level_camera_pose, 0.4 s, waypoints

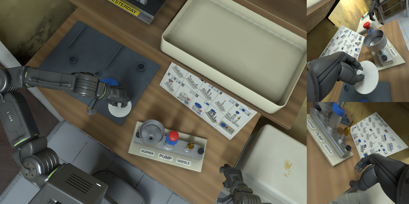R 333 1124 87, 0 100 0, -4 0 100, 33, tips 13 17 104, 20 62 105, 5 62 105, -8 34 55, -18 32 50. L -81 1023 352, -1 100 0, -99 -1 -11, 9, tips 13 -28 104, 20 -49 105, 4 -49 105, -8 -35 47, -18 -35 42. Base. Camera 1251, 5 94 33, 100 -5 0
R583781272500600500496500600033t500500500i500500500m500500500r500500500l500500500 L480756338499600500401499489009t500500500i500500500m500500500r500500500l500500500 B500500500

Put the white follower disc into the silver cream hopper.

Rt501500500m500499499 L503751319500600500400500496000t501490497i499505498m500505498l501501501
